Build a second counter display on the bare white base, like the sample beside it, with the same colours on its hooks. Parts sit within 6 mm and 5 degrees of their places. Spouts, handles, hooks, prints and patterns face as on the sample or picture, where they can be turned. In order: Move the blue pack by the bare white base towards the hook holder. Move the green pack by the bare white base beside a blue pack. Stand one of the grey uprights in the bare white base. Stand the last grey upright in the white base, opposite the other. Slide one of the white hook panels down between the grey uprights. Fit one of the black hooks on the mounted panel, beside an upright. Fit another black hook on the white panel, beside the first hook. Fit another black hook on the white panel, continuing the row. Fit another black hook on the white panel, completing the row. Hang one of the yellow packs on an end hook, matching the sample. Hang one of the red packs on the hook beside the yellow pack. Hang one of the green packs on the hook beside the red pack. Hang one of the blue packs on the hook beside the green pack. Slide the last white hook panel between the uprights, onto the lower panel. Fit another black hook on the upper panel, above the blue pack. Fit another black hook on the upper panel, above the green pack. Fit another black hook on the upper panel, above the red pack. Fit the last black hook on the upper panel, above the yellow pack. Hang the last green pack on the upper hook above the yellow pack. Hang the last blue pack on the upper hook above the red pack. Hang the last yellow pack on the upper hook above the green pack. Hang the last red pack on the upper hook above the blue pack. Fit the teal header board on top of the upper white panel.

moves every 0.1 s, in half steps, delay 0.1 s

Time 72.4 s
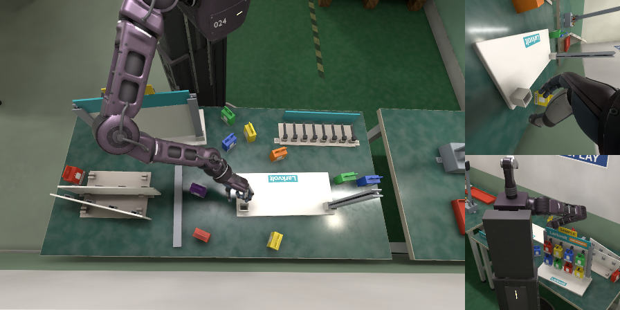C570 R508706284503577437600502508042t512512605i520567605m505567605r492534556l482533550e434626308

B486470500
B492482500
B497492500
hold
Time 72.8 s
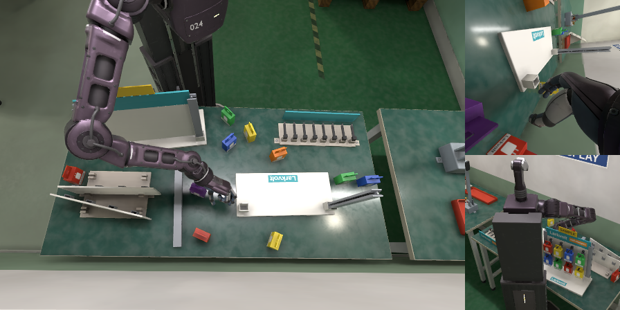C570 R498706282503577437600502508042t512512605i520567605m505567605r492534556l482533550e424626306

hold
hold
hold
hold
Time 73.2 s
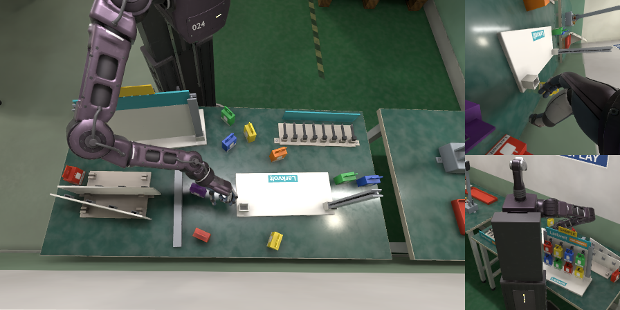C570 R499706282503577437600503508042t512512605i520567605m505567605r492534556l482533550e424626306

hold
hold
R499500498507500502500t500501500i500499500m500499500
R492502494513500503500
